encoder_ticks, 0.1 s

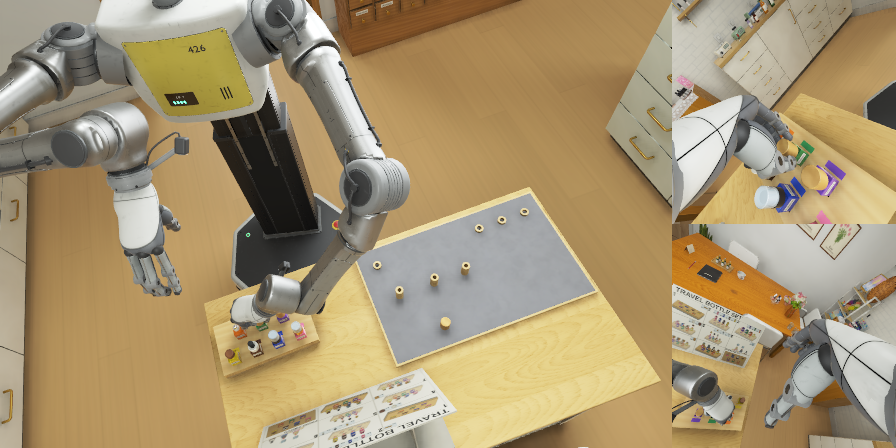R joints 99 42 -65 104 -109 94 -98, 562 11 548, 0 0 -100, 100 0 0, 104, tips 9 -10 133, 25 112 135, 7 113 135, -11 113 131. L joints 71 36 -117 82 -31 17 89, 520 30 91, 1 1 -100, 10 100 1, 23, tips 15 -30 134, 25 -69 136, 6 -70 135, -11 -45 61. Torso joints 878. Base. Camera 951 365 1253, -51 -9 -86, 5 99 -13
3178,2523,1306,3235,808,3115,931,104,9,-10,133,25,112,135,7,113,135,-11,113,131,2851,2452,719,2977,1699,2242,3064,23,15,-30,134,25,-69,136,6,-70,135,-11,-45,61,878,0,0,2048

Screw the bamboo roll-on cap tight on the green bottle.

3178,2524,1306,3235,807,3114,930,104,9,-10,133,25,112,135,7,113,135,-11,113,131,2901,2452,610,3114,1788,1902,3288,30,14,-27,134,25,-74,136,6,-72,135,-11,-44,67,878,0,0,2048
